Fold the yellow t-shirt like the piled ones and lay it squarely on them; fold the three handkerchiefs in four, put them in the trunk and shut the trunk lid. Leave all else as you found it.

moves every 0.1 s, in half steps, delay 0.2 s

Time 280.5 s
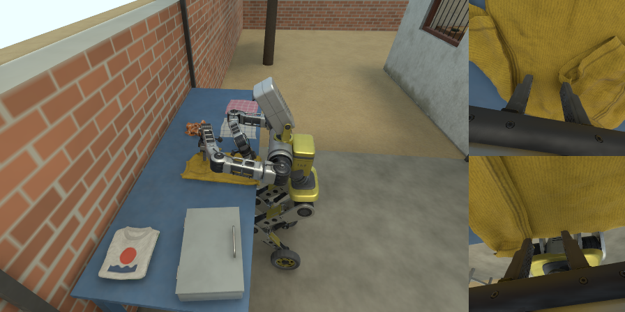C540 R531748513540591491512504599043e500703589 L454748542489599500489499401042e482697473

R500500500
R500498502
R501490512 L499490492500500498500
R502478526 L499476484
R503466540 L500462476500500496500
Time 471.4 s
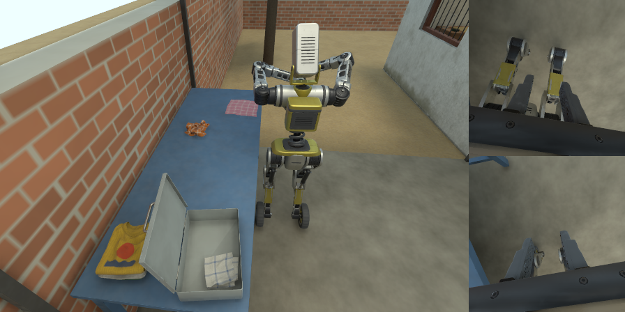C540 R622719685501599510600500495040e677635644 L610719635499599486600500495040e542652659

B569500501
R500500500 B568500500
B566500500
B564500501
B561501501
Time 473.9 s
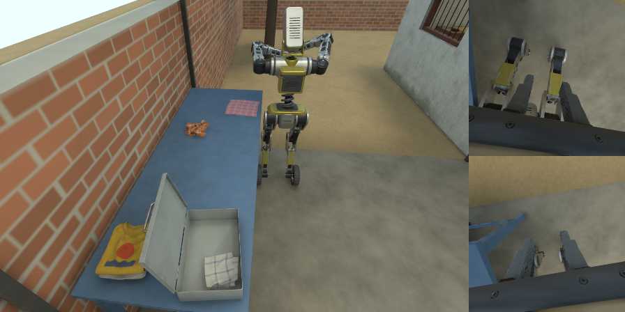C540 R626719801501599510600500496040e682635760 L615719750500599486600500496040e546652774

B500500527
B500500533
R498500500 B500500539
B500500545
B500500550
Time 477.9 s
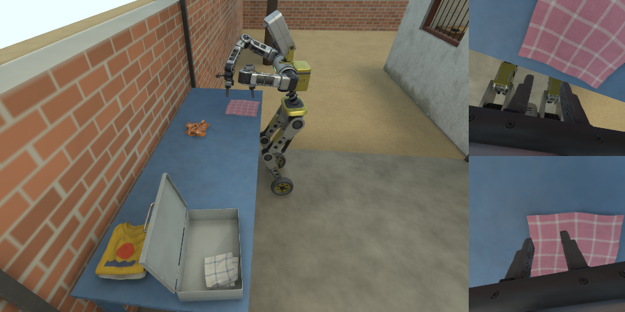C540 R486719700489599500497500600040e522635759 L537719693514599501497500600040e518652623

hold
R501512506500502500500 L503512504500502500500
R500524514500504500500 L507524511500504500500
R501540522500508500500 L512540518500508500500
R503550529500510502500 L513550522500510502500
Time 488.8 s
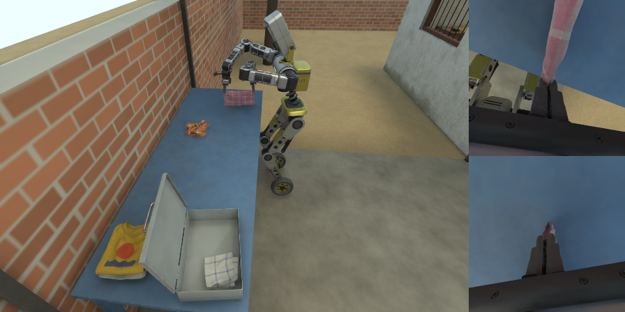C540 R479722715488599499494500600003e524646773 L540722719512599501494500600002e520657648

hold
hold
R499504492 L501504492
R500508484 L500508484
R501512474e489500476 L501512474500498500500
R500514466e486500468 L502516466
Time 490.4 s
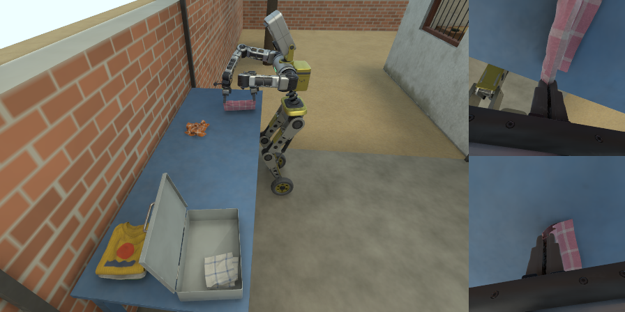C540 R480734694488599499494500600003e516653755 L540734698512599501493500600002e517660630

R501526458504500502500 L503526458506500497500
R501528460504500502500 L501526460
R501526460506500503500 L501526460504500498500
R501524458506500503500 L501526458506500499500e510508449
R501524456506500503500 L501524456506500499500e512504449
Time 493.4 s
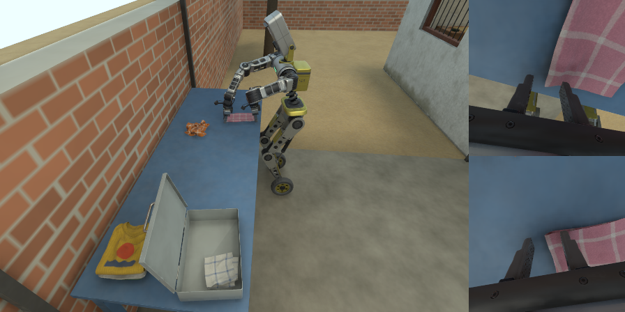C540 R481751653482598507494492599041e521672710 L542751657517598510494491599040e530666587

R500484500496500502500 L500482500496500500500
R498468502492500501500 L500468502492500499500
R500456504488504499500 L500456502490504501500
R501452508486512496500 L498452498490510501500
R506460519487522494500 L493460493496522503500
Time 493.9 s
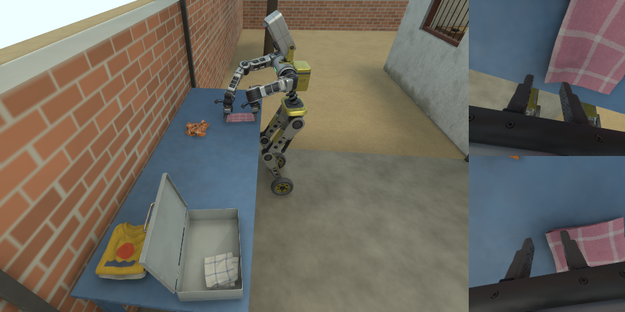C540 R481747653482598504493494600041e519669713 L542748657517598507494494600040e529664588

R508474531491532495500 L487472488503532506500
R513482542493536493500 L480480481507536507500
R516486550493536493500 L477484475507538507500e521480472
R517488556493536493500 L473488473507538507500
R519490559493538493500 L469490472507536509500
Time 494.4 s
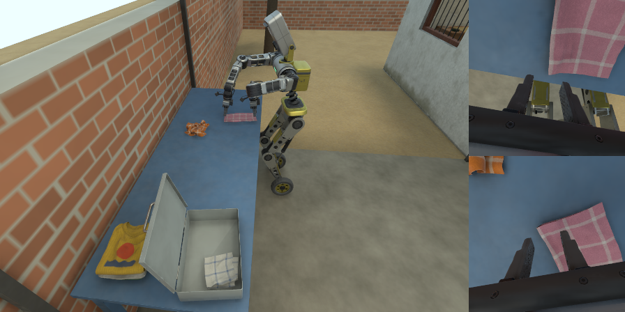C540 R483738660486599497516505599041e515662726 L539738655513599502516495599040e531657587

R519490557493538493500 L469492472507536509500
R522492553493536493500 L469494474507536507500
R521496547493536491500 L468496480507536507500
R520498539493538491500 L471496486507538507500
R521498527493538493500 L472498495507538507500
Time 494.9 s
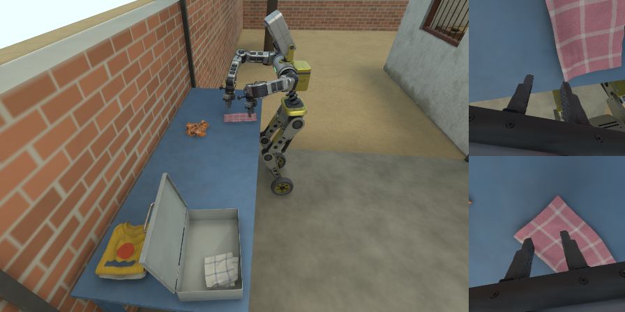C540 R488735675490599494549510587041e514658743 L531735648507600506549491587040e538654578

R520498517493536493500 L474500501507536507500
R519502508495536491500 L477504505505536509500e495494507
R522506505495536491500 L477506509503538508500e491494507
R526510503495536491500 L476508511503538506500
R528512501495536491500 L476510515505538507500
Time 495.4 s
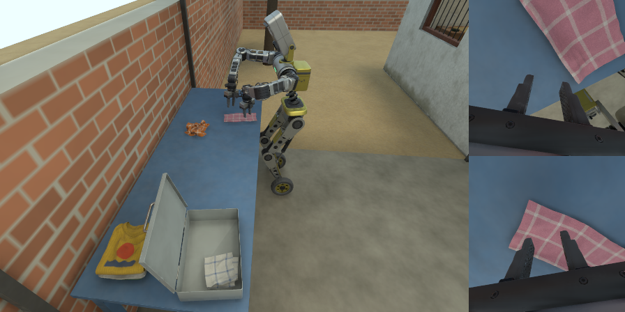C540 R494735681495599490576511564041e515657753 L524735646503599510576491565040e540654576

R530514500495538491500 L478514517505538507500
R532516500495538491500 L475516521505536509500
R534518498495536491500 L475518525505536509500
R534520498497534494500 L479520528503536506500
R529516497497528494500 L483516522503528504500
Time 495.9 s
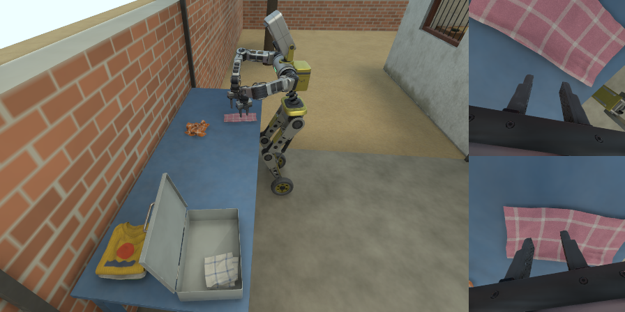C540 R501738682498599486594506533041e515659756 L517738651501599514594494534040e536656579

R523512495497518496500 L488512517503520504500
R524510489497512496500e508578519 L490510513502516504500
R519510492498512498500e524650531 L490510515502514502500
R512512499498514498500e546680522 L490510517502514502500e488500515
R507510505498516498500e560664503 L492510515502512502500
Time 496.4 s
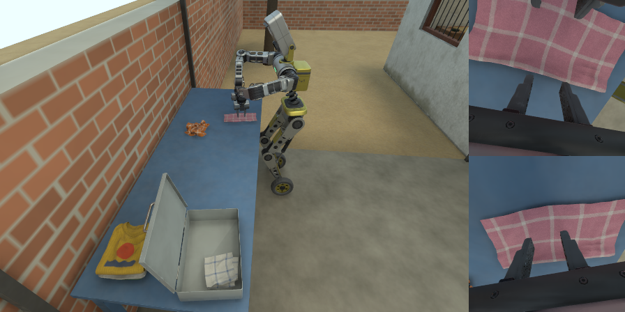C540 R509742680500599483599502512041e516667758 L513742656500599516600498510040e532659584

R503508508500514498500e547602498 L495506507502508502500
hold
hold
R500502500
R500506500 L500504500
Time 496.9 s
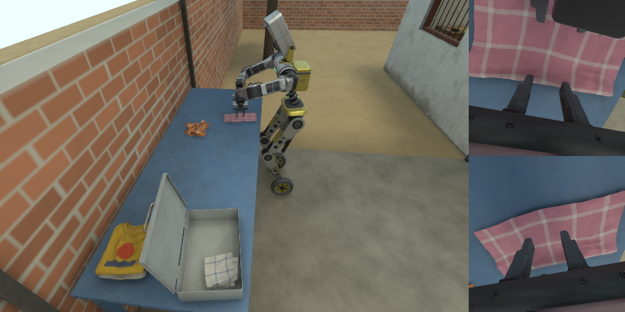C540 R511744681500598482600500500041e526699760 L511744659500598518600500501040e530660587

R500528502 L500526500
R500548502500502500500 L500550502500502500500
R500546502 L500546502
R500530500 L500530500
R502518500 L500516500
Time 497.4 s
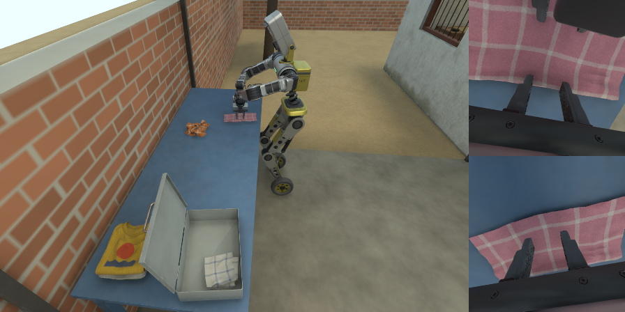C540 R511750681500598483600500500041e528701761 L511750659500598518600500500040e529663588

R500512500 L500512500
hold
hold
hold
R500504500500500500490 L500502500498500500490
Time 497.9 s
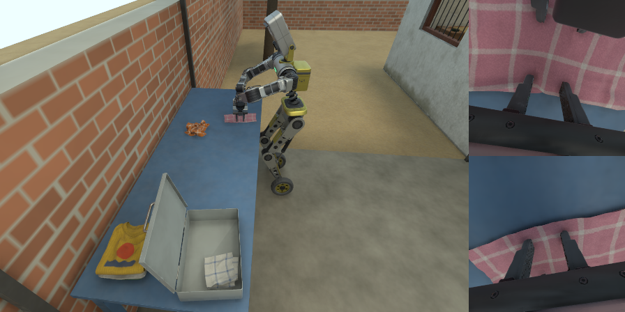C540 R511754681500598482600500500041e529703761 L511754659500598518600500500040e529666589

R500504500500500500490 L500502500498500500490
R500504500500500500490 L500502500500500500490
R500504500500500500490 L500502500500500500490
R500504500500500500490 L500502498500500500490
R502504502500500498490 L498502498500500500490
R502504502502500498494 L498502498500500500490
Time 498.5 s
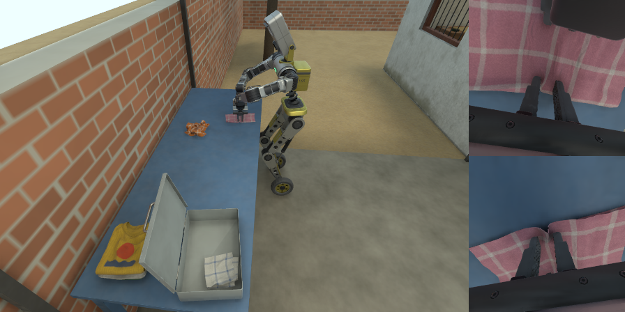C540 R511754681500598482600500500021e529703761 L511755659500599517600500500021e529666589

R500504502502500500494 L500502500500500500495
L500502500500500500495
hold
hold
hold
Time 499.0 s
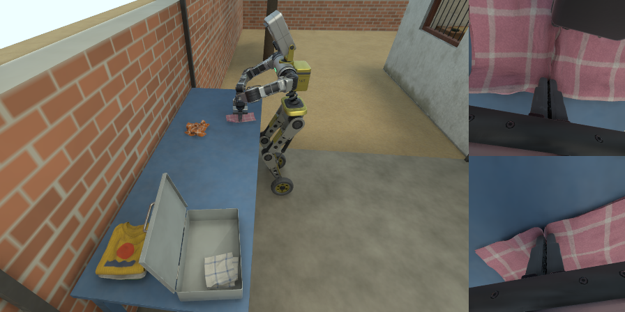C540 R511754681500598483600500500003e529703760 L511755659500598517600500500002e529666589

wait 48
R500492502 L500492498
R498478504500498498500 L500478498500498500500
R496462502500496500500 L498462500500494500500
R494452501500494500500 L498452500500494498500
R494446501500492500500 L498444500500492500500e507464491
R492440503500490500500 L500442502500492500500e507462493
R493440509500490500500 L501440510500490500500
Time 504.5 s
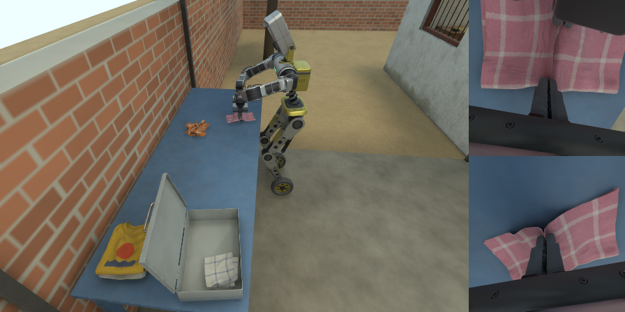C540 R510747681500598483600500503003e527700761 L511747659499598518600500503002e530662587

R492440515500490500500 L502440516498490500500
R494440519500488500500 L502440520498488500500
R493440521500488500500 L503442523500488498500
R493440521500490500500 L502442520500490498500
R494440519502492500500 L500440518500492500500e501464510
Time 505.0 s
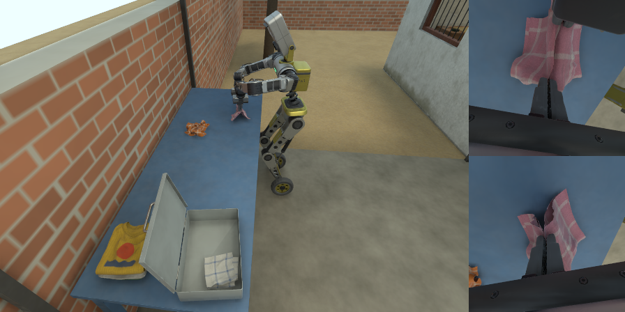C540 R508731684502598482599500512003e523693762 L511731662497599517599500512002e531653587

R494440517502494500500 L500440518500494500500
R494442515500494500500 L500440518500494500500
R494442515500494498500e490448515 L498440516500494500500
R492440515500494498500e490436517 L496440516500494500500
R492444513500496500500e493444511 L498446514
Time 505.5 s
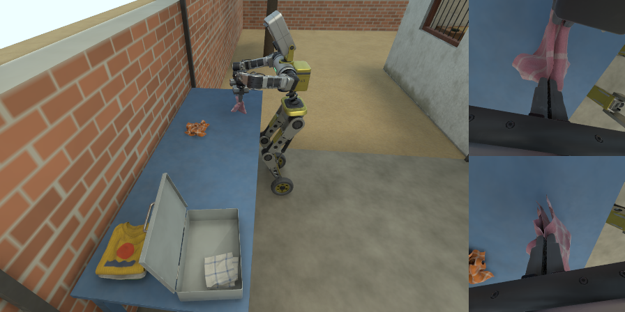C540 R507715689503598483598501520003e521685765 L511715667497598517598500520002e531645590

R495452511e497452512 L499452512500498500500
R497462510500498500500e499456512 L497462510500498500500
R497472508e499470506 L497474506
R498486504e500486502 L498486502
hold
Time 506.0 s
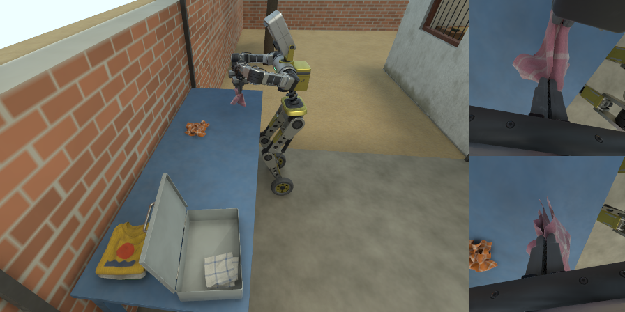C540 R505701693504598483597500523003e520670768 L510701671496598517597500523002e532638593

hold
hold
hold
hold
hold
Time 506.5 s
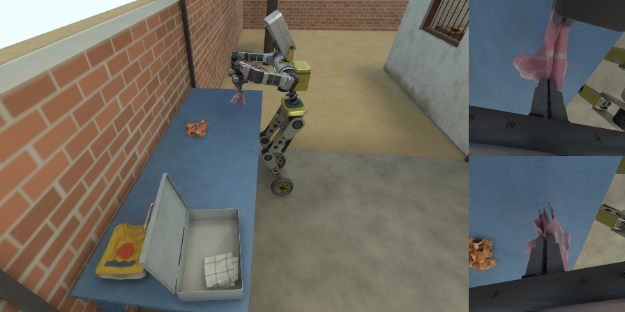C540 R505699693504598483597500524003e520668769 L510699671496598517597500523002e532637593

hold
hold
hold
hold
hold
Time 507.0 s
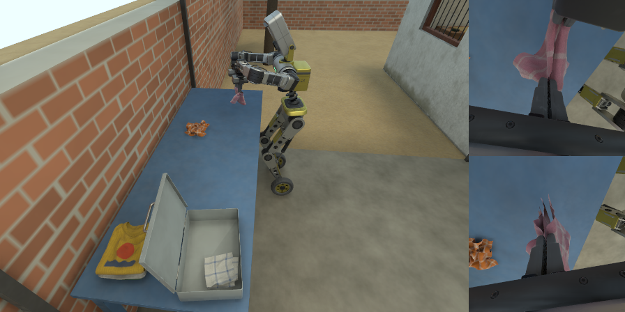C540 R505699693504598483597500524003e520668769 L510699671496598517597500523002e532637593

hold
hold
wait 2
B497500507
B491500522
B484499539
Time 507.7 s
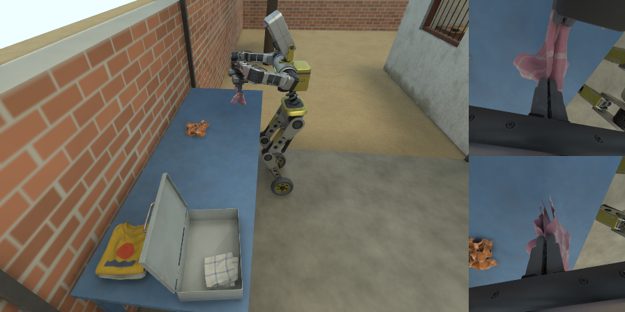C540 R505699693504598483597500524003e520668769 L510699671496598517597500524002e532637593

R503498496 B478499552
L502500498500498500500 B474499562
L502500498 B472499568
B472498569
B474498565
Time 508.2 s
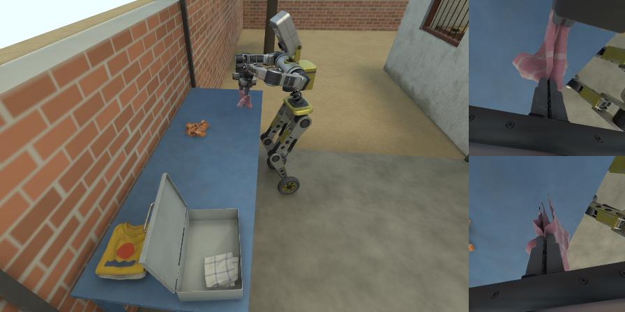C540 R515699676507598484591500540003e517668756 L524699656493598516591500541002e556637584

B477498556
B482499544
B488500529
L497500501 B495500514
R496502502 B499500506
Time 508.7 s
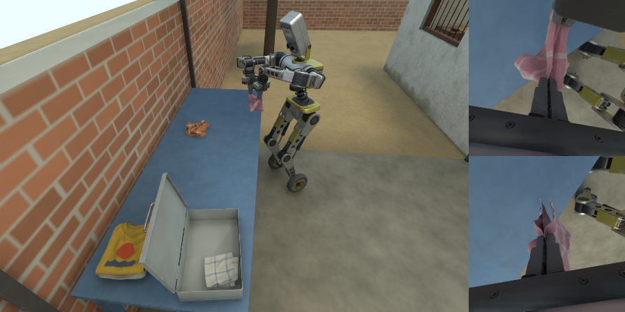C540 R532699660510598486581500559003e516668737 L545699642490598514581500559002e593637578

B501500510
B500500520
B500500531
R501500498 B500500540
R501500498 B500500547
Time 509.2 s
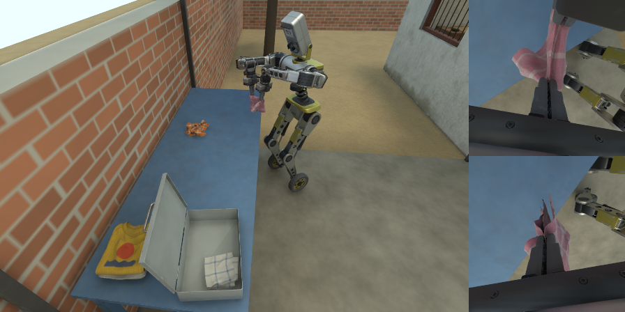C540 R534699656511598486578500563003e515668732 L548699638489598514577500564002e600637577

B500500554
B500500561
B500500568
L501500499 B500500572
B500500576
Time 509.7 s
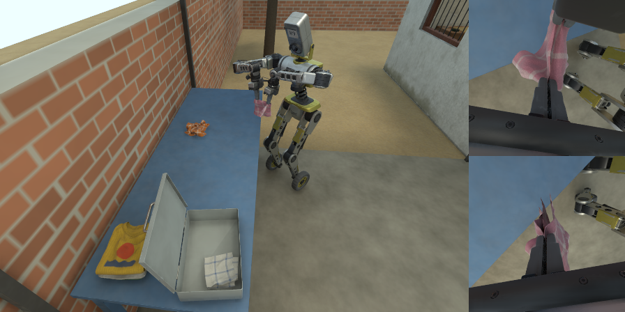C540 R542699638514598489564500577003e509668710 L560699624487598511563500578002e621637574

B500500579
B500500581
B500500582
B500500582
B500500580
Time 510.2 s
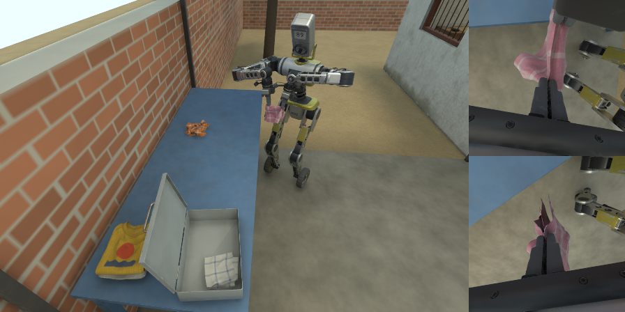C540 R561699616516598493538500592003e508668676 L582699608484598507538500593002e655637578

B500500577
R500500500 B500500574
B500500570
B500500565
B500500559
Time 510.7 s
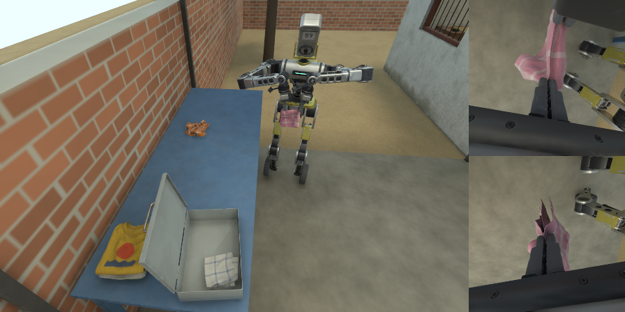C540 R586699601518598498510500600003e518668643 L608699599482598502509500600002e686637592

B500500552
B500500544
L498500500 B500500535
B500500527
R498500500 B500500518
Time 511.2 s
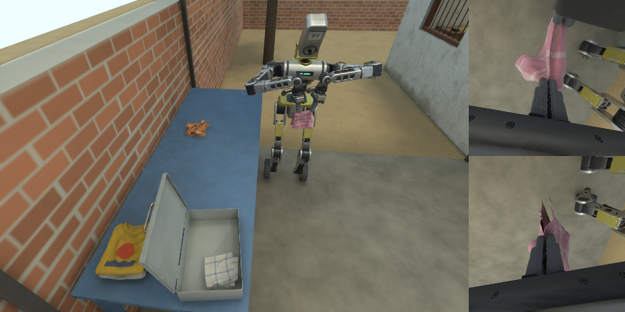C540 R604699595518598502490500599003e530668621 L626699597482598498489500599002e706637607

L498500500 B500500509
R498500500
hold
hold
hold
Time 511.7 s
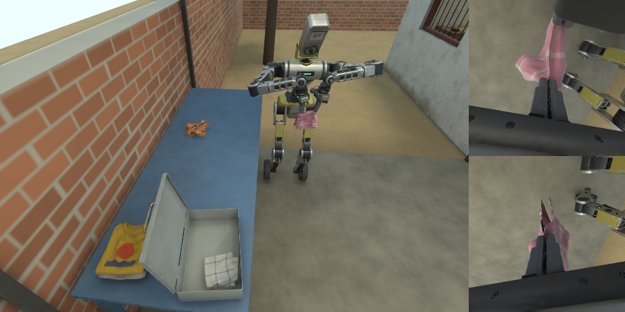C540 R608699594518598503485500599003e534668615 L630699597483598497485500599002e710637612

hold
hold
hold
hold
B502500500
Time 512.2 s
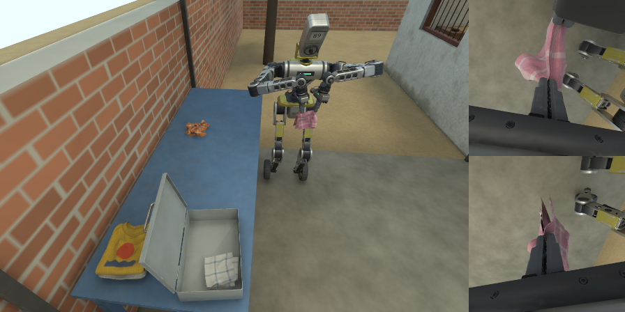C540 R608699594518598503485500599003e534668616 L630699597483598497485500599002e710637611

B506500500
B511500500
B516500500
B520500499
B524500499
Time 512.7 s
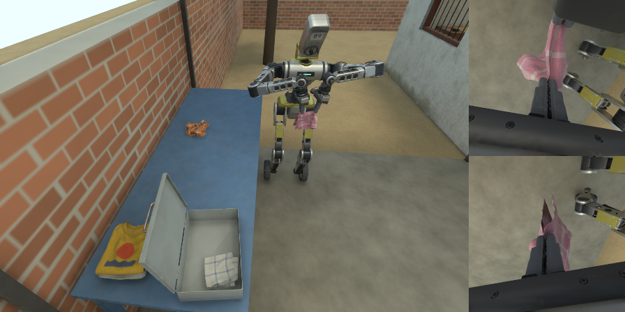C540 R608699591518598502485500599003e534668613 L630699594483598497485500599002e710637609

B528500500
B531500500
B535500499
B539500499
B543500499
